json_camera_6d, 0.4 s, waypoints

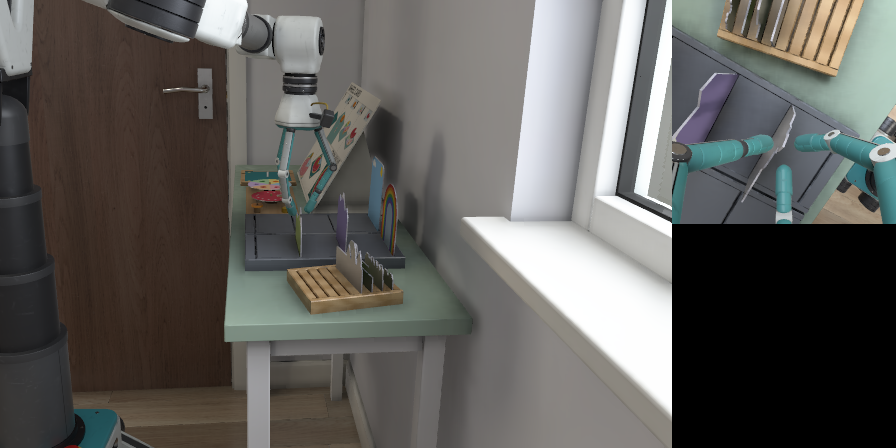R -69 -31 1196, -4 96 29, -99 0 -13, 23, tips 0 -18 199, 15 9 199, -16 9 199. Camera 1234, 3 -95 -30
{"arm": {"position": [-0.069, -0.031, 1.196], "rotation": [0.128, 0.294, -0.947, -0.991, 0.003, -0.133], "gripper": 0.023, "thumb": [0.000, -0.018, 0.199], "index": [0.015, 0.009, 0.199], "middle": [-0.016, 0.009, 0.199]}}

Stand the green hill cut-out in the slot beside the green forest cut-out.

{"arm": {"position": [-0.069, -0.007, 1.204], "rotation": [0.127, 0.295, -0.947, -0.991, 0.006, -0.131], "gripper": 0.024, "thumb": [0.000, -0.018, 0.199], "index": [0.016, 0.009, 0.199], "middle": [-0.017, 0.010, 0.199]}}
